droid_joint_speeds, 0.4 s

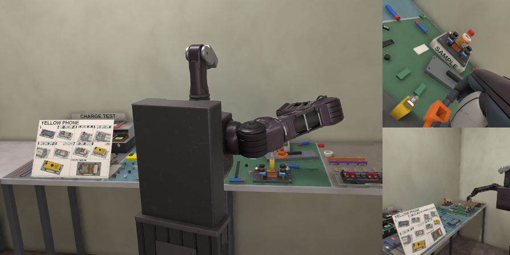R joints 102 42 -111 95 71 -48 46, 591 -132 129, 1 -1 -100, 95 30 1, 13, tips 13 21 104, 12 56 105, 6 37 53, -8 36 47, -18 35 43. Torso joints 611. Base. Camera -1014 -494 669, 87 43 -26, 43 -90 -5

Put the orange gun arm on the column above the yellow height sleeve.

[-0.01, -0.18, -0.01, 0.04, -0.18, -0.10, 0.38, 1.00, 0.000, 0.008, -0.001, 0.002, -0.009, -0.002, 0.000, 0.000, 0.000, 0.000, 0.000, 0.000, 0.000, 0.000, 0.000, 0.001, 0.000, 0.000, 0.000]
